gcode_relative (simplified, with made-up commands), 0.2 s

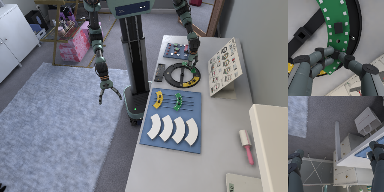R 471 -289 137, 55 0 -83, 0 100 0, 126, tips 0 -75 146, 12 74 147, -12 74 147. L 266 424 75, -1 8 -100, -33 94 8, 7, tips 0 13 145, 12 -12 146, -12 -12 146. Base. Camera 1315 -168 1121, -63 9 -77, 24 97 -8

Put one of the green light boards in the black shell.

T1 G91 G1 X0.1 Y-0.3 Z-0.1
T2 G91 G1 X-3.5 Y8.2 Z-1.0 A-1.0 B-0.2 C0.5 S0.0
